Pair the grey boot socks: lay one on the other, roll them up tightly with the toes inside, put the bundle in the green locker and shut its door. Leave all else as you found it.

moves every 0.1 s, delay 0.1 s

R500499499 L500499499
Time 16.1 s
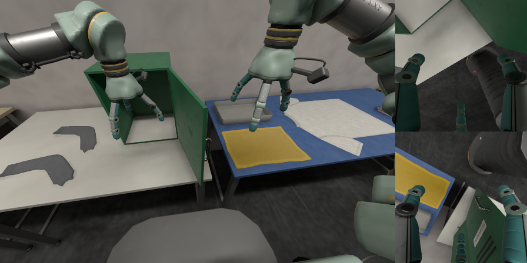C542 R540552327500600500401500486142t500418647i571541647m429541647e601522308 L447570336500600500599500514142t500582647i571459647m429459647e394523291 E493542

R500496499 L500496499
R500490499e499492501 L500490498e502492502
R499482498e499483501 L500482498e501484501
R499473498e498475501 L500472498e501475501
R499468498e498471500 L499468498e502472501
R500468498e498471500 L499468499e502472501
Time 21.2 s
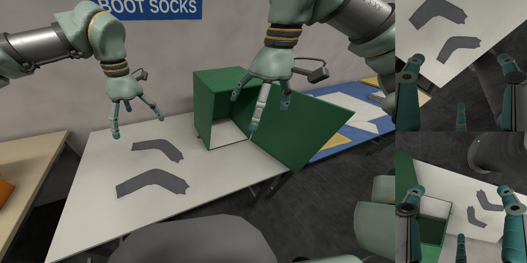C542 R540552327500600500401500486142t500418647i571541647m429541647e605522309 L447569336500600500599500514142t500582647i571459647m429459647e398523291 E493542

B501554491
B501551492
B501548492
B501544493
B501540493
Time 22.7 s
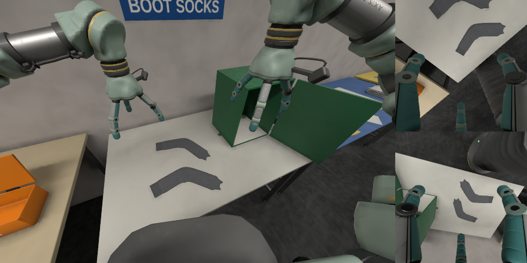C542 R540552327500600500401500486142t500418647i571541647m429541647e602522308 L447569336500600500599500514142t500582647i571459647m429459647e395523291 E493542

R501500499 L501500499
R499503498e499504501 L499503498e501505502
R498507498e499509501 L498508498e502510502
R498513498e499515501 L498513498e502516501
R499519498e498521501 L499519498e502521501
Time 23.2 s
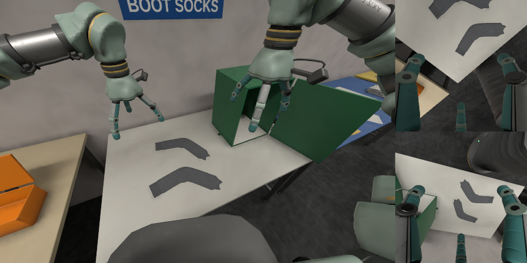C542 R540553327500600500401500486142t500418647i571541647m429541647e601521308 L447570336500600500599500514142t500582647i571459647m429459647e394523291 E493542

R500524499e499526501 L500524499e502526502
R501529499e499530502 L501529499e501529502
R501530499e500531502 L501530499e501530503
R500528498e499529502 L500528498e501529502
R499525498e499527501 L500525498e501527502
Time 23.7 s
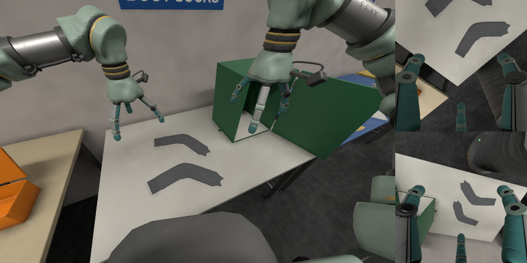C542 R540554327500600500401500486142t500418647i571541647m429541647e601522309 L447571336500600500599500514142t500582647i571459647m429459647e394523291 E493542

R499523498e498525501 L500523498e502526501
R499523498e498525501 L500523498e502526501
R500524498e498526501 L500524499e502527502
R500524499e499526501 L500524499e502526502
R500523499e499525501 L500524499e502525501
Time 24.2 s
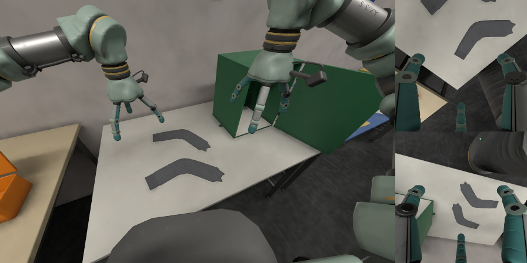C542 R540554327500600500401500486142t500418647i571541647m429541647e601522309 L447571336500600500599500514142t500582647i571459647m429459647e394523291 E493542

R500524499e499526501 L500524498e501526501
R500524498e499525501 L500524498e501526501
R499523498e499525501 L499523498e501526501
R499524498e498525501 L499524499e502526502
R499525499e498526501 L500524499e502527502
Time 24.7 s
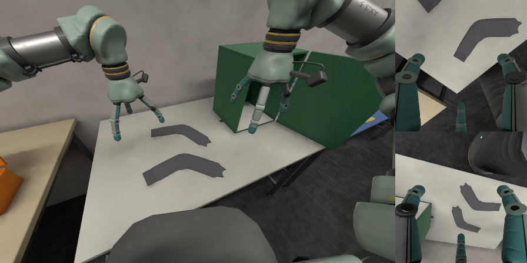C542 R540554327500600500401500486142t500418647i571541647m429541647e601522309 L447571336500600500599500514142t500582647i571459647m429459647e394523291 E493542

R500525499e499527501 L500525499e502527502
R500524499e499526501 L500524499e502526502
R500523499e499525501 L500524499e501525501
R500524498e499525501 L500524498e501525501
R500524498e499526501 L500524498e501526501
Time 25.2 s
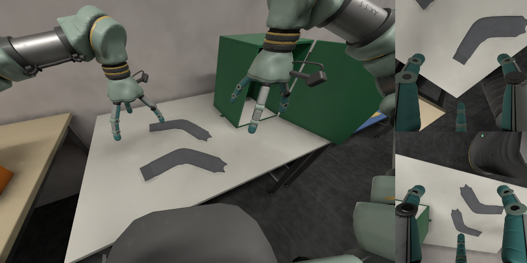C542 R540554328500600500401500486142t500418647i571541647m429541647e601522309 L447571336500600500599500514142t500582647i571459647m429459647e394523291 E493542

R500524498e499526501 L500524498e501527501
R500524499e498526501 L500523499e502526501
R499523499e498525501 L500522499e502526501
R499520499e497523500 L500520499e503524501
R499515499e498518500 L500515499e502520501
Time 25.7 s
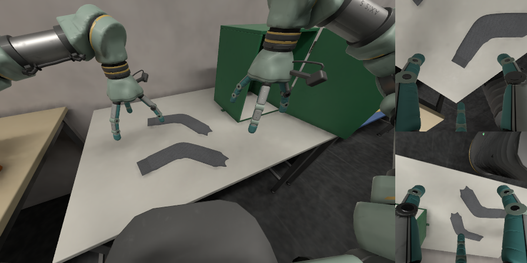C542 R540554327500600500401500487142t500418647i571541647m429541647e601522309 L447570336500600500599500514142t500582647i571459647m429459647e394522291 E493542

R500509499e498512500 L499510499e502513501
hold
R500501498
hold
hold
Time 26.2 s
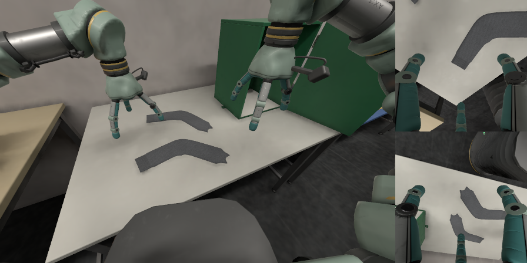C542 R540552328500600500401500486142t500418647i571541647m429541647e601521308 L447569336500600500599500514142t500582647i571459647m429459647e395523291 E493542

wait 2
E503503
E518517
E536535
E544543
E533533
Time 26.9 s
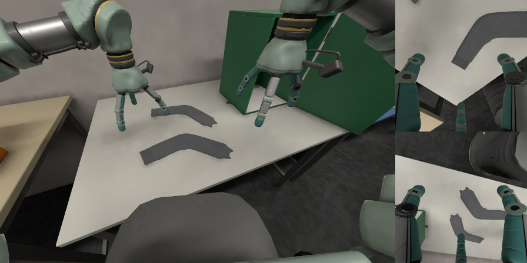C546 R546551325500600500400500492142t500418647i571541647m429541647e606520303 L454568340500600500600500508142t500582647i571459647m429459647e398522298 E496545

hold
hold
hold
hold
hold
hold
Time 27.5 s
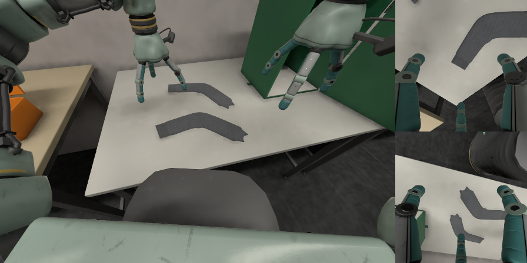C552 R557549321500600500400500504142t500418647i571541647m429541647e614518291 L467566346500600500600500497142t500582647i571459647m429459647e407519310 E503552

R499502502501496499500t500504500i497498500m503498500 L499501502501498499500t500496500i496502500m504502500
R497505505502492499500t500512500i490494500m510494500 L498503507501496498500t500488500i489506500m511506500
R495509510503486498500i490494500m510494500 L497506513502493497500t500488500i490506500m510506500
R494512514504482498500t500510499i491495499m509495499 L496508518502491497500t500490500i491506500m509506500
R494514516505480497500t500507499i491495499m509495499 L496509520502490496500t500494500i491506500m509506500
R494515517506479497500t500505500i490495500m510495500 L495509521502489496500t500495500i490505500m510505500
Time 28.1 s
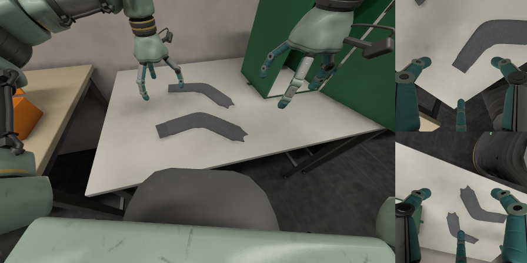C552 R555551324501600503401502490123t500431647i560535647m440534647e613519293 L466568350503600502600497504122t500569647i560465647m440465647e406522311 E503552

R494515516506478497500t500505500i489494500m511494500 L495509521503489495500t500495500i490505500m510505500
R494515516506478498500t500506500i489494500m511494500 L495509520503489496500t500494500i490505500m510505500
R494515516505478498500t500508500i490494500m510494500 L496509521503489496500t500493500i490506500m510506500
R494515517505479498500t500508500i490494500m510494500 L496509521503489496500t500492500i490506500m510506500
R494515517506479497500t500509500i490494500m510494500 L496509521503489495500t500491500i490506500m510506500
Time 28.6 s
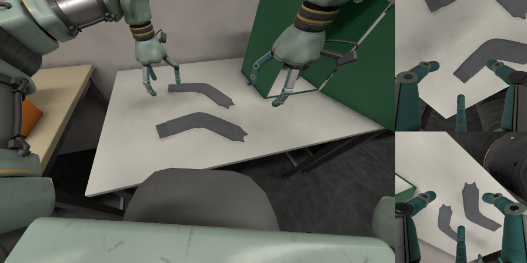C552 R553558332503599512409507459093t500440646i545526646m455526646e611522296 L464572359508599506598491520094t500560647i546473647m454473647e406527312 E503552

R494515517506479497500t500509500i490494500m510494500 L495510521503489495500t500491500i490506500m510506500
R494515516506478497500t500509500i490494500m510494500 L495509521503489496500t500491500i489506500m511506500
R495515516505478497500t500511500i490494500m510494500 L496509521503490496500t500491500i489506500m511506500
R495515516505478497500t500512500i490494500m510494500 L496509520503490496500t500488500i489506500m511506500
R495515516506479498500t500512500i496497500m504497500 L496510520503489496500t500488500i495503500m505503500
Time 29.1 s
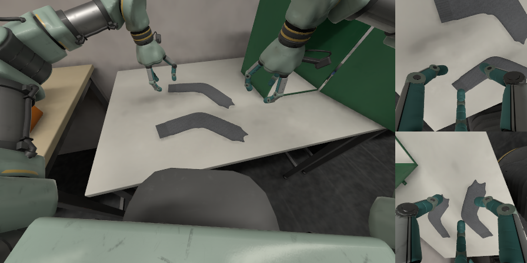C552 R550565340501598521428515433062t500454646i531518647m469518647e611525298 L462576369513598512592483535062t500547647i531482647m469482647e405532314 E503552

R495515517506479498500t500512500i496497500m504497500 L495509521503489496500t500487500i496503500m504503500
R495515517506479498500t500511500i497498500m503498500 L496509521503489496500t500488500
R495515517505478497500t500506498i488493496m512493496 L496509521503489495500t500492498i488507496m512507496
R495515516505478497500t500502500i498499500m502499500 L496509520503489495500t500497500i499501500m501501500
R494515516506478497500t500506498i492496497m508496497 L496509521503489496500t500498500
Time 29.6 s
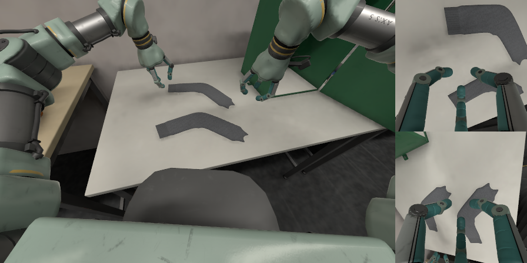C552 R548573348497596528453524415037t500472646i522512646m478512646e611530300 L461581379517597518584476549037t500528647i522487647m478487647e406537315 E503552

R494515517506479498500t500516495i485491492m515491492 L496509521503490496500
R495515517506479498500t500501500i500501500m499501500 L496509521503489496500
R496515517505479498500t500496502i508505503m492505503 L496509520503489496500i501499500m499499500
R495514517506478497500 L496509520503489496500
R495514517506478497500 L496509520503489496500
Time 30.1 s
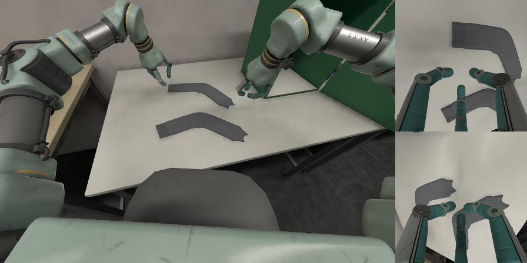C552 R545580356490594534484532407024t500477645i515509644m484509644e611536301 L459585389520595525573469561036t500527647i523487647m477487647e408542317 E503552

R494514517506478497500t500499501 L496509521503489496500
R495515517505479498500 L496510521503489496500
R495515517505479498500 L496509521503489495500
R495515517506479498500 L496509520503490495500
R495515517506478497500 L496509520503490496500
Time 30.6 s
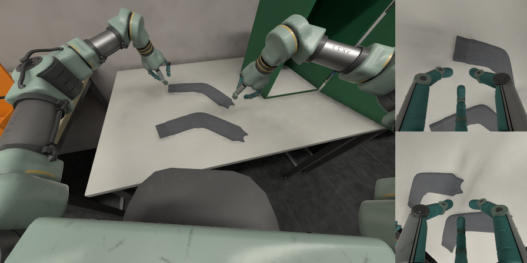C552 R543586364482591537516540410036t500474647i522513646m478513646e610541302 L457590399521592532560462571037t500526647i523487647m477487647e411547319 E503552

R494515517506478497500 L496509520503489496500
R495515517506478497500 L496509521503489496500
R495515516505479498500 L496509520503489496500
R496512514505482498500 L497507517503491497500
R497508510504487499500 L498506512502493497500
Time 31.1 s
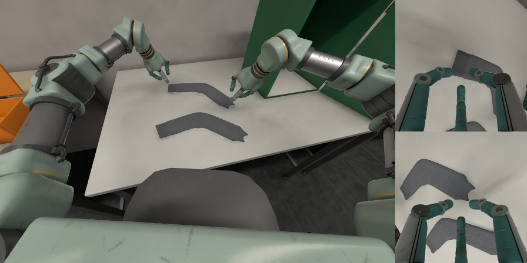C552 R540594372474589537546545424036t500474647i522513646m478513646e609547304 L455594408521590539545456577037t500526647i523487647m477487647e415551321 E503552

R498504506503492499500 L498502506502496498500
L499500501501498499500
L500498499
hold
hold
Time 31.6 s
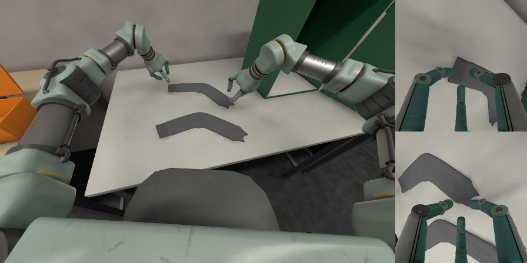C552 R539596375470588537556547432036t500474647i522513646m478513646e608549305 L454596412521588542539453579037t500526647i523487647m477487647e417552321 E503552

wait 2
R499498498 L500498498
R499497497 L500497497
hold
L499497497
hold
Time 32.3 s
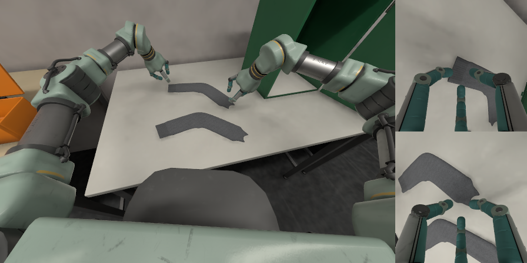C552 R539596375470588537556547432036t500474647i522513646m478513646e608549305 L454596412521588542539453579037t500526647i523487647m477487647e417552321 E503552

hold
hold
R498503504 L504503501
R495508509 L509508504
R491515516 L516515509
R490520520 L519520511
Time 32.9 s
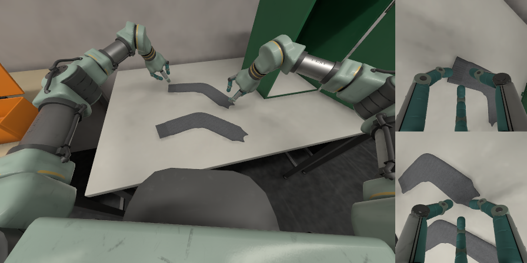C552 R538597376470588537556547432036t500474647i522513646m478513646e607549306 L456597413521588542539453579037t500526647i523487647m477487647e419553322 E503552

R490524520 L519524510
R492524515500500500500 L515524507
R495520508 L508520503
R498514503 L503514500
R499508500 L500507498
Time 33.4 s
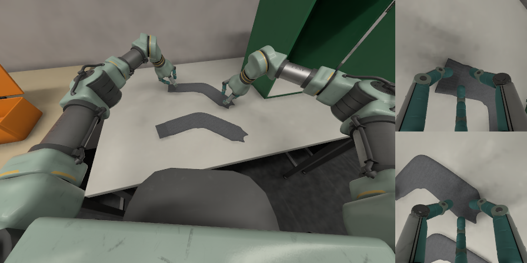C552 R535607383470588536556547431036t500474647i522513646m478513646e600555310 L462607417521589542539453579037t500526647i523487647m477487647e430557324 E503552

hold
L500500497
hold
hold
hold
hold
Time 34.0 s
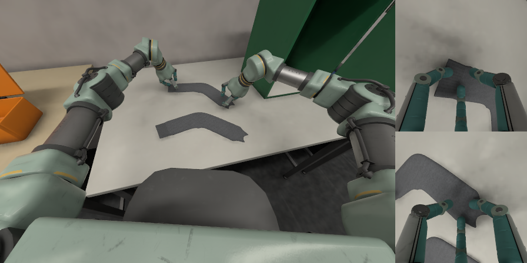C552 R534609384470588536556547432036t500474647i522513646m478513646e600557310 L462609418521588542539453579037t500526647i523487647m477487647e431558324 E503552

hold
hold
L499498496
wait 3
L500499498
R500500498 L500500498
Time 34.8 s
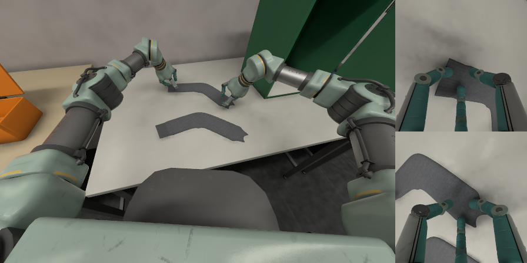C552 R534609384470588536556547432036t500474647i522513646m478513646e600557310 L462609417521588542539453579037t500526647i523487647m477487647e430559324 E503552

R500502498 L500502498
R500504499 L500503497
R500504499 L500504497
R499504499 L500504497
R499505499 L500505497
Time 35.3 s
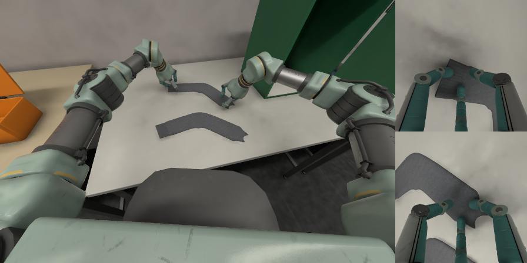C552 R534611384470588536556547432036t500474647i522513646m478513646e600557310 L462611417521588542539453579036t500526647i523487647m477487647e430559324 E503552

R499498499 L500498498
Ri501501501m498501501
hold
Rm498501501 Li500498500
Rm499502501 Lm499499500
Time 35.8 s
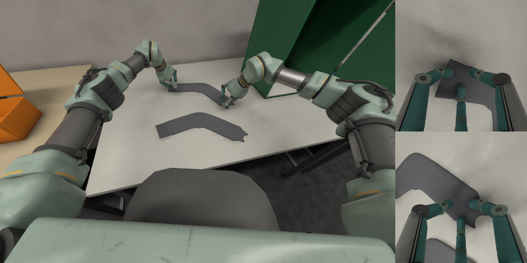C552 R534611384470588536556547431036t500474647i523513646m477513646e599557310 L462611417521588542539453579036t500526647i523487646m477487646e430559324 E503552

hold
Rt500505500i496498500m504498500 L499499497t500495500i496502500m504502500
R501500499 L499500498
R502501498t500506500i495498500m504497500 Lt500495500
Rt500506500i495498500m504498500 L499500497t500495500i496502500m504502500
R501500498t500505500i496498500m504498500 Lt500495500i497502500m504502500
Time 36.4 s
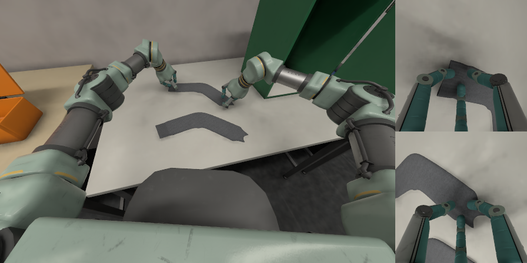C552 R535611384470588536556547432027t500479647i519510647m481510646e600557310 L462611418521588542539453579027t500521647i519489646m481489646e430559324 E503552

R501500498t500505500i496498500m504498500 L498500496t500495500i497502500m504502500
R501500498t500505500i496498500m504498500 Lt500495500i497502500m504502500
R501500497t500505500i496498500m504498500 L498500496t500495500i496502500m504502500
Rt500505500i496498500m504498500 Lt500495500m504502500
R501500497t500506500i496498500m504498500 L499500496t500495500i496502500m504502500
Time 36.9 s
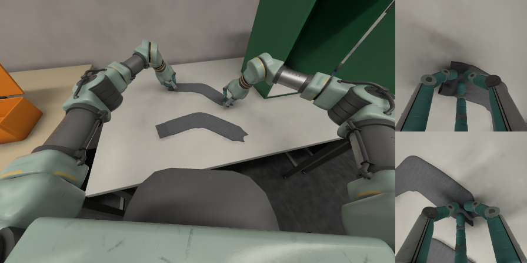C552 R535611383470588536556547432012t500487647i513507646m486507646e600558310 L462611417521588542539453579014t500513647i514492646m486493646e429560324 E503552

Rt500505500i496498500m504499500 Lt500495500i497502501m504502500
R501500498t500506500i496498500m504499500 L499500496t500495500i497502501m505502500
R501500498t500506499i496498500m504499500 Lt500495500i496502500m505502500
R501500498t500506499i496498500m504498500 L499500496t500495500i495502500m505502500
Rt500506499i495498500m505498500 Lt500494500i495502500m505502500
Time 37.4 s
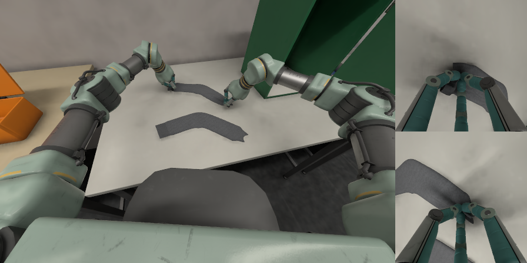C552 R536612383470588536556547432001t500495647i508504647m491504647e601558309 L461612416521588542539453579002t500507647i510496647m491496647e428560324 E503552

Ri494498500m506498500 Lt500494499i495502500m506502499
Ri493497499m507498499 Li494502499m507503499
Ri492496498m506498498 Li493503499m508503499
Rt500507497i492496496m508497496 Li492503498m508504498
Rt500511495i487494493m513495493 Lt500492496i492503495m508504495
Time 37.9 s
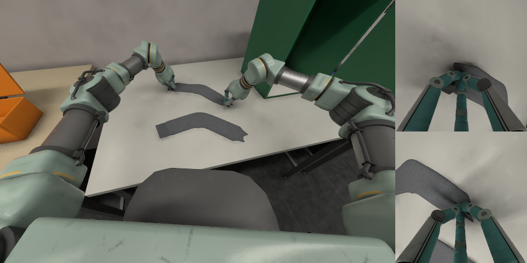C552 R536611383470588537556547432000t500495648i508503649m491503649e601558310 L461611416521588542539453579000t500505649i508497649m492497649e427560324 E503552

Rt500514493i484492490m517493490 Lt500488494i487506492m513506492
Lt500485492i483508489m517508489
Li483508490
R500497499 L500495498t500487493
R500490499 L500486498
R500479499i483491490 L500472498
R499466498m516492490 L500456498
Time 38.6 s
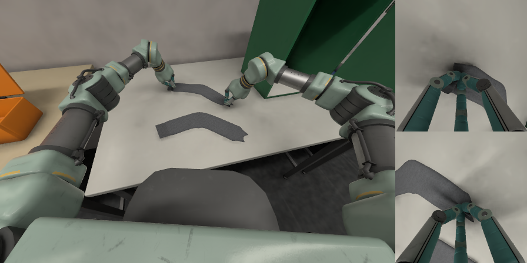C552 R536610383470588536556547431000t500497648i508504649m492504649e601557309 L461609416521588542539453579000t500503648i508496649m492496649e427559324 E503552

R499457497 L499447493
R500453496 L499443487500498500500
R502456493500498500500 L500452477500496500500
R503462486500495500500 L500467465500494500500
R505470478500493500500 L500482454500493500500
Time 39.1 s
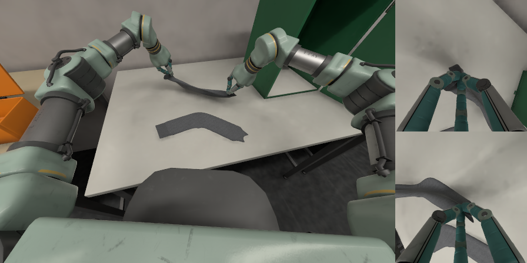C552 R536593381470588536556547432000t500497648i508504649m492504649e602548309 L461589411519588543537453580000t500503648i508496649m492496649e423548323 E503552

R507479467500490500500 L500491445500492500500
R510487458500487500500 L500496438500491500500
R512494452500485500500 L500499435499490500500
R512499451500484500500 L501500433499489500500
R511503452499485500500 L501500434499489500500
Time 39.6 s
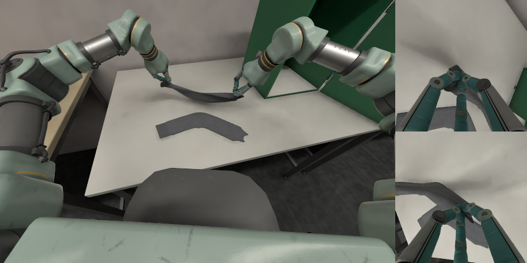C552 R540586366464588531567547443000t500497648i508504649m492504649e612544302 L462586387513588545526453584000t500503648i508496649m492496649e403546315 E503552

R509509455499486500500 L501501434499489500500e478501487
R506516463499490500500 L500503436499490499500
R503523470500494500500 L500507439499491499500
R500527475 L499516449500493500500
R499527477 L499526459
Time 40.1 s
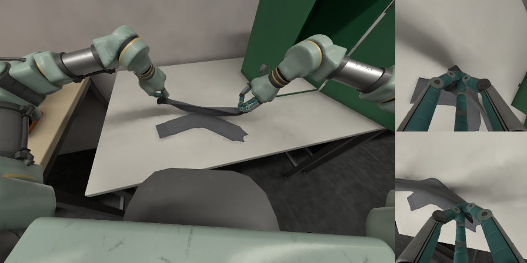C552 R543592349460588524576547454000t500497648i508504649m492504649e622548293 L462587360507588547512453587000t500503648i508496649m492496649e393545309 E503552

R498525477 L499532466499498500500
R498522476 L499532469499499500500
R498520475 L498529469
R498518475 L497527469
R498517476 L497524469
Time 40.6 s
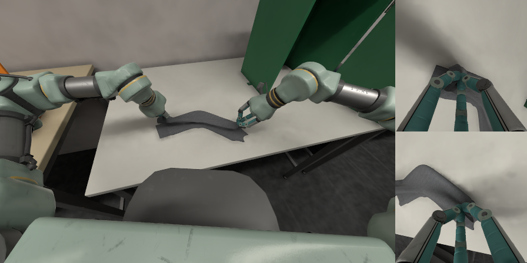C552 R543603339460588524576547455000t500497648i508504649m492504649e626554288 L461601346505588547510453588000t500503648i508496649m492496649e390552307 E503552

R498515478 L498521471
R498512482 L498517476
R498509486 L498512482
R499505491 L499507489
hold
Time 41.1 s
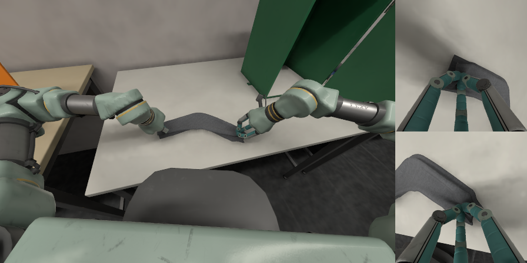C552 R542609332460588524576547455000t500497648i508504649m492504649e628557285 L461609335505588547510453588000t500503648i508496649m492496649e388557305 E503552

hold
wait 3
R500499499 L500498500
L500499501
L500499501
hold
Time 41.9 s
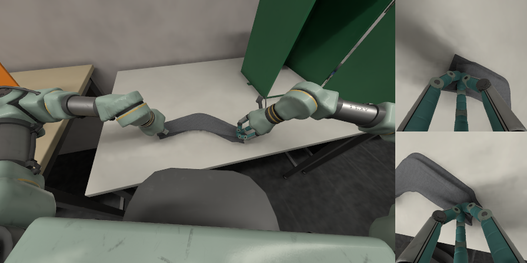C552 R542610331460588524576547455000t500497648i508504649m492504649e628558285 L461609335505588547510453588000t500503648i508496649m492496649e388558305 E503552

hold
Rt500512493
Rt500502496i493496493m507497494 Lt500494496i489505493m511506493
Rt500485499i512507498m489508498 Lt500508498i501498496m499499496
Rt500465500i526515498m475516498 Lt500516499i510493498m490493498
Rt500469501i527516500m474517500 Lt500517499i512492498m488492498
Rt500476499i520512500m480512500 Lt500513500i511493501
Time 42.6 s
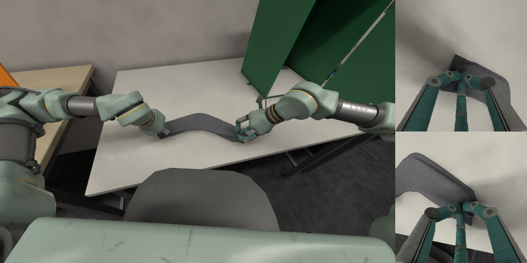C552 R542610331460588524576547455020t500483647i516509647m484509646e629558285 L461610335505588547510453588005t500510646i509495646m491495646e388558305 E503552

Li506497501
Ri506505499
Ri505504500
hold
Ri503503500
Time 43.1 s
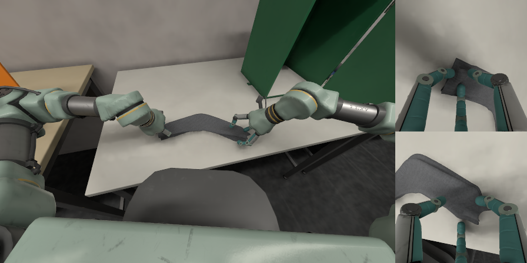C552 R542609331460588524576547455066t500459647i535520646m465521647e629558285 L461610335505588547510453588030t500523646i520489647m480488646e388558305 E503552

Ri503503500
hold
R500497499 L500494500
R500495499i502503501 L500488501
R500491499i501503501 L500479504
R500488499 L500473507500502499500
R500486499501500501500i498499500 L498472516502507498500
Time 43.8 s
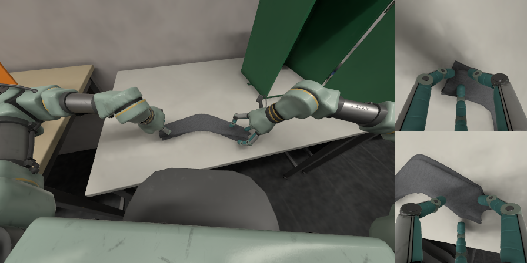C552 R542608331460588524576547455069t500459647i538523647m464521647e629557285 L461606336505588547510453588030t500523646i520489647m480488646e388556306 E503552

R500485499502500503500i498497500 L496475525503513497500
R500487498503500505500 L494479532504518497500
R501489498504500507500 L493483535505520496500
R501492497504500507500i499499500 L493485534505520496500
R502494497505500508500 L493486532505520495500
